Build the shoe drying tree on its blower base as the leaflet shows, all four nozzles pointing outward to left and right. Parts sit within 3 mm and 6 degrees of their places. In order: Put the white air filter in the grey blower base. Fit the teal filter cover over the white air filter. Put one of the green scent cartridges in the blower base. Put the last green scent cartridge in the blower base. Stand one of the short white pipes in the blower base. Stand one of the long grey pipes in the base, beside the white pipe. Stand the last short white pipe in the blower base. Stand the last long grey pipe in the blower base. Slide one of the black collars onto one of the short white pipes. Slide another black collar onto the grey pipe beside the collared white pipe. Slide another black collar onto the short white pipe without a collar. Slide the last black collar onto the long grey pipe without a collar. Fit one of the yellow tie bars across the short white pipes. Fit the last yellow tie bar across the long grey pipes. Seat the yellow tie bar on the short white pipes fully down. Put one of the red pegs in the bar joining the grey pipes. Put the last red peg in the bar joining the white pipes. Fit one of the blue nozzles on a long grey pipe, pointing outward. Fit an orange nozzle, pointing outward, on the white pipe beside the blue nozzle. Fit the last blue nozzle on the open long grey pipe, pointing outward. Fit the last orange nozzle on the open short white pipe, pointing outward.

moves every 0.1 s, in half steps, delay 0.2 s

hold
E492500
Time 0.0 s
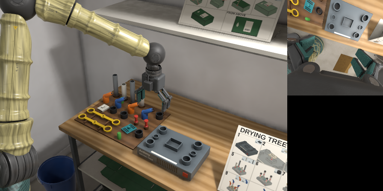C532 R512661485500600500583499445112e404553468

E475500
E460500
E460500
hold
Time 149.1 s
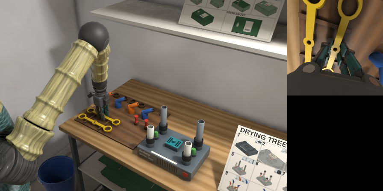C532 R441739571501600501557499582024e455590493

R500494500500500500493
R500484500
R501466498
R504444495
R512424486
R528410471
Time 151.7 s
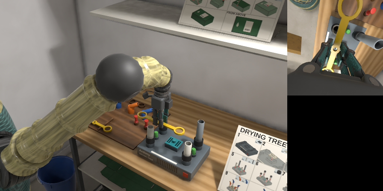C532 R524691491500600501557499582024e489580388

R516526485e508510497
R507522495e505506504
R501514498e503504505
Re502500501
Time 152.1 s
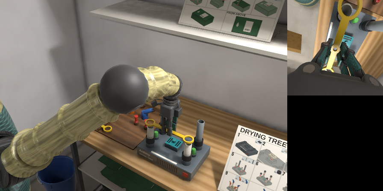C532 R530696485501600501557499582024e491583386

R497500500
hold
hold
hold
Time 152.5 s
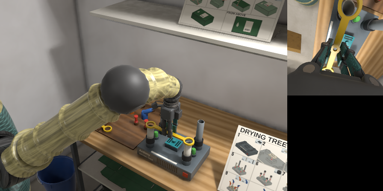C532 R531698485501600500557499582024e492583386

R499502502
R499506502498500499500
R497508503
R496508502
R497508500
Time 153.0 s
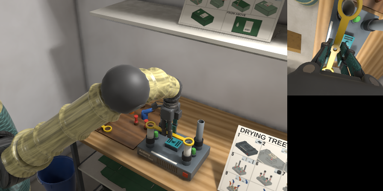C532 R531699485501600500557499582024e492583388

R500508500
R500508500
R500508500
hold
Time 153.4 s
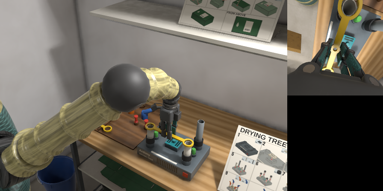C532 R530701486501600500557499582024e492583389

R497500500
R497500500
hold
hold
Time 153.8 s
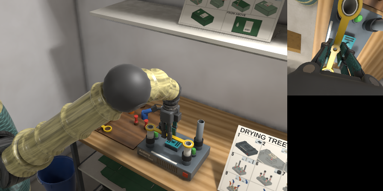C532 R530702486501600500557499582024e493583389

R500506500
R500514500
R497530500
R497542500e515518510
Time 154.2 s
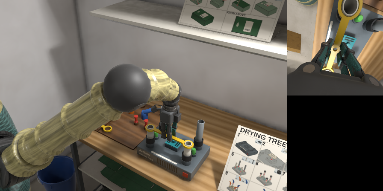C532 R530703485501600500557499582024e493584389

R498544499
R498540499
R498530499
R498524499
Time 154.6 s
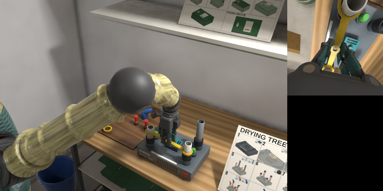C532 R530712485501600500557499582025e496587392

R498522499
hold
hold
hold
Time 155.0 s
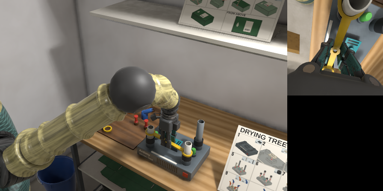C532 R530714485502600500557499582024e496587393

hold
R499514502499502502500
R502516501499506502500
R502520501500506500500
R502524501
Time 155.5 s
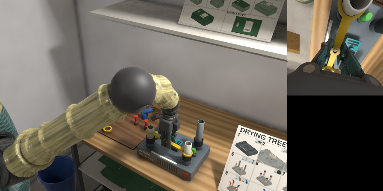C532 R530714485501600500558500582024e496587393

R500526500
R500520500
R500516500
hold
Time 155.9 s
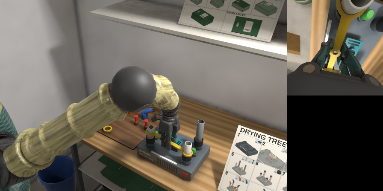C532 R530716485502600500559499581024e497588395

hold
R502500501
hold
hold
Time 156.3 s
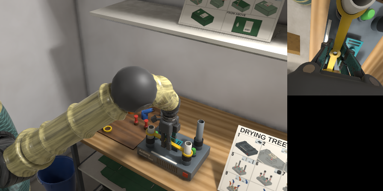C532 R531716485501600500559499581024e497588395

hold
R499500502500500500500
hold
hold
R500500500500500500504
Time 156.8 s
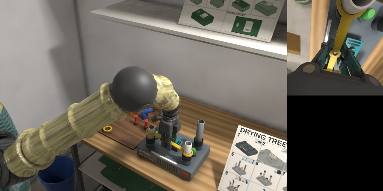C532 R531716485501600499559500581023e497588395

hold
R500500500501500498522
hold
hold
R499498502
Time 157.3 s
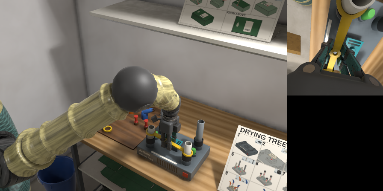C532 R531716485501600499559500581027e497588395

hold
hold
R497498500
R497494500
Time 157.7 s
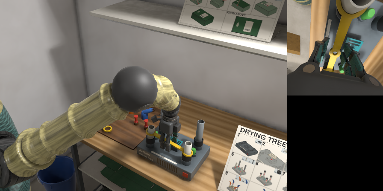C532 R531716485501600500559500581046e497588395

R496476502
R495448503
R486430509
R473424519e472470489
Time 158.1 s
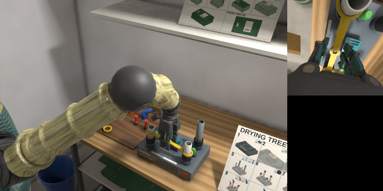C532 R530711486501600500559499581046e495585393

R454430532e470468504
R434442546e470464522
R413458560e470464543
R400474569e470464559
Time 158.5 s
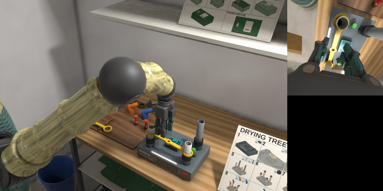C532 R521696492502600500559499581046e488578394

R392492576e471468573
R392506576e473474580
R392516576502498501500
R392522576
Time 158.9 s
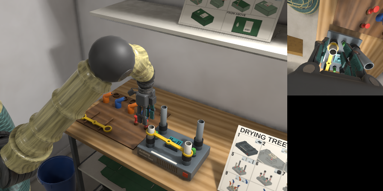C532 R499693508502600499559499581046e481570409

R392528576
R393534574
R396538574500498503500e470502601
R396544574e469508606
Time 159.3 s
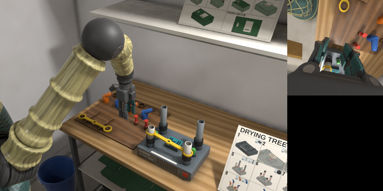C532 R476699524502600499558499581046e473566431

R400548572e464510606
R399552571e457514608
R401558568e454522608
R405564566e451528608
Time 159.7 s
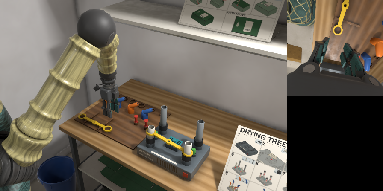C532 R454709540502600499558500582046e464568454

R415566561e453532603
R427566553e458536591
R445562539
R466558524
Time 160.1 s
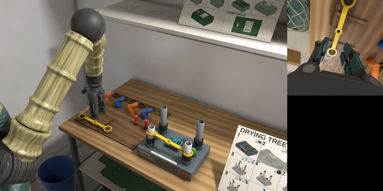C532 R435723553501600499558500582046e453574477

R484548512
R495534506
R499518502
hold
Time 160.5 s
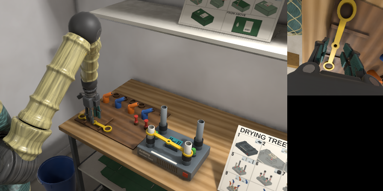C532 R430733556501600499558500582046e449580486

hold
hold
R500500500500498500500
hold
R500500500
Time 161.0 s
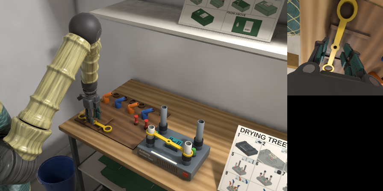C532 R430734556501600500557500582046e449580487

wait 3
R501510498
R503520500503500500500
R503524500
R500520500
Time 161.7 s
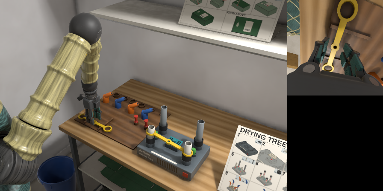C532 R431736556501600500557500582046e449581488

hold
R500502500
R500500500
hold
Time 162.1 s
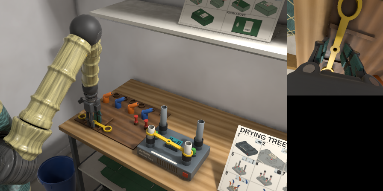C532 R431739556501600501557499582046e449583489

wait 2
R500498500500500500473
hold
R500500500
hold
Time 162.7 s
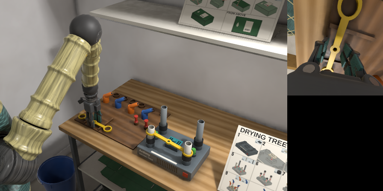C532 R431739556501600501557499582034e449583489

hold
R498500499500500500493
R498496499
R500486500500500500504
R502468501
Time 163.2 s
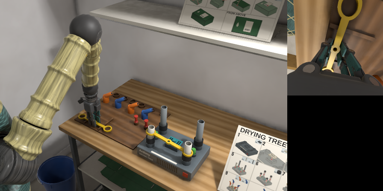C532 R431739556501600501557499582024e449582489

R504448498
R515430492
R536414486
R558412476
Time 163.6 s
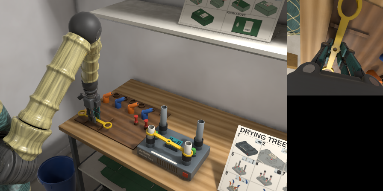C532 R432728555501600501557498582024e450577482

R577412469
R588418465e557478404
R594424465e556486405
R598432463e549490410
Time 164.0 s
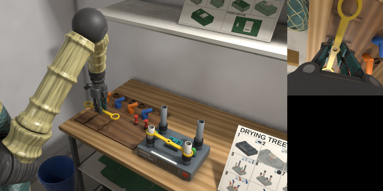C532 R448709549501600501557499582024e461570462

R601438460e545494412
R604438460e542498415
R605442459e538502419
R606448460e536506425
